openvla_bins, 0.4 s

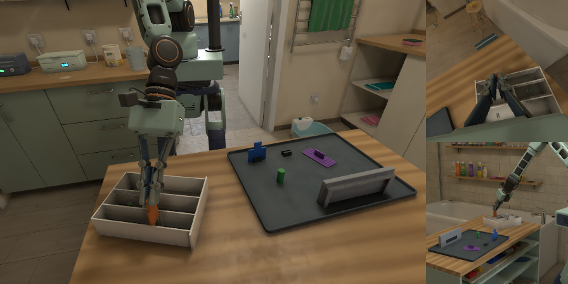R -123 102 429, -7 99 -11, -98 -6 17, 5. Base. Camera 1232, -5 -83 -55

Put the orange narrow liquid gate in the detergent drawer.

128 135 132 128 128 128 0 128 128 128
